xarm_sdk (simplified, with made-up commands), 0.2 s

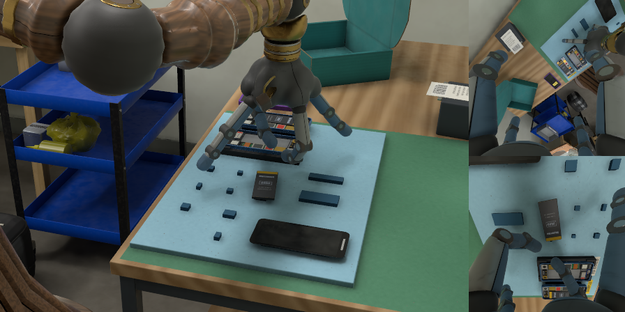R 641 39 56, 1 1 -100, -64 77 0, 33, tips 0 -27 162, 145 0 159, 0 25 161, -141 0 162. L 738 284 450, 0 0 -100, 0 -100 0, 195, tips 0 110 179, 110 0 179, 0 -110 179, -110 0 179. Camera 794 -1040 629, -19 86 -47, 98 22 1
right.set_servo_cartesian([641.3, 38.8, 55.8, 180.0, 0.8, -140.0])
right.set_gripper_position(142)
right.move_thumb(0.0, -27.1, 162.3)
right.move_index(144.7, 0.0, 158.7)
right.move_middle(0.0, 25.1, 161.3)
right.move_ring(-140.9, 0.0, 162.1)
left.set_servo_cartesian([738.0, 283.8, 449.9, -180.0, 0.1, 0.0])
left.set_gripper_position(850)
left.move_thumb(0.0, 109.7, 178.9)
left.move_index(109.7, 0.0, 178.8)
left.move_middle(0.0, -109.8, 178.8)
left.move_ring(-109.8, 0.0, 178.8)

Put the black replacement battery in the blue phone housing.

right.set_servo_cartesian([636.1, 18.0, 55.4, 179.9, 0.8, -118.7])
right.set_gripper_position(164)
right.move_thumb(0.0, -28.5, 163.2)
right.move_index(146.0, 0.0, 157.5)
right.move_middle(-0.1, 29.0, 163.2)
right.move_ring(-144.9, 0.0, 158.6)
left.set_servo_cartesian([738.5, 283.6, 449.3, -179.9, 0.2, 0.0])
